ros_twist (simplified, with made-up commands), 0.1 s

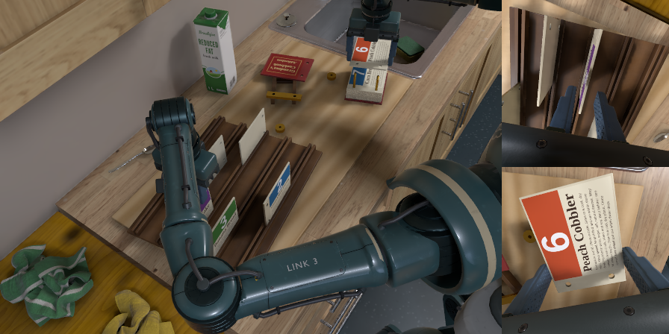R 601 -71 120, 0 0 -100, -68 -74 0, 89. L 402 471 139, 1 0 -100, 80 60 1, 24. Base. Camera -187 559 878, 61 -22 -76, -43 -90 -8

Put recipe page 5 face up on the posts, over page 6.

right_twist: {linear: {x: -0.015, y: 0.015, z: -0.032}, angular: {x: 0.00, y: 0.00, z: 0.00}}
right_gripper: {position: 0.083}
left_twist: {linear: {x: 0.004, y: -0.008, z: -0.072}, angular: {x: 0.01, y: 0.00, z: 0.02}}
left_gripper: {position: 0.018}
cmd_vel: {linear: {x: 0.000, y: 0.000}, angular: {z: 0.00}}
